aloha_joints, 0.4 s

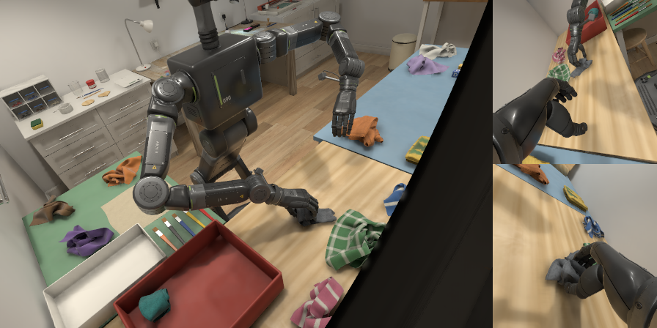R joints 51 46 -84 106 46 -28 14, 415 -72 832, 11 16 -98, 55 81 20, 43, tips 15 18 125, 21 75 126, 4 75 126, -13 76 121, -28 78 109. L joints 84 80 -100 122 106 -42 -39, 346 244 968, 3 -7 -100, -37 92 -7, 62, tips 15 -8 124, 21 -85 125, 4 -85 125, -13 -86 122, -28 -88 110. Torso joints 358. Base. Camera 843 -561 1619, -63 44 -64, 68 72 -17
[1.465, 1.401, -1.740, 2.122, 1.847, -0.727, -0.684, 0.64, 0.015, -0.008, 0.124, 0.021, -0.085, 0.125, 0.004, -0.085, 0.125, -0.013, -0.086, 0.122, -0.028, -0.088, 0.110, 0.888, 0.811, -1.470, 1.852, 0.810, -0.491, 0.238, 0.44, 0.015, 0.018, 0.125, 0.021, 0.075, 0.126, 0.004, 0.075, 0.126, -0.013, 0.076, 0.121, -0.028, 0.078, 0.109, 0.358, 0.000, 0.000, 0.000]

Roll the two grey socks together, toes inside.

[1.466, 1.402, -1.739, 2.122, 1.847, -0.728, -0.684, 0.65, 0.015, -0.008, 0.124, 0.021, -0.085, 0.125, 0.004, -0.085, 0.125, -0.013, -0.086, 0.122, -0.028, -0.088, 0.110, 0.996, 0.742, -1.507, 1.840, 0.910, -0.717, 0.241, 0.44, 0.015, 0.018, 0.125, 0.021, 0.076, 0.126, 0.004, 0.075, 0.126, -0.013, 0.076, 0.121, -0.028, 0.077, 0.109, 0.358, 0.000, 0.000, 0.000]
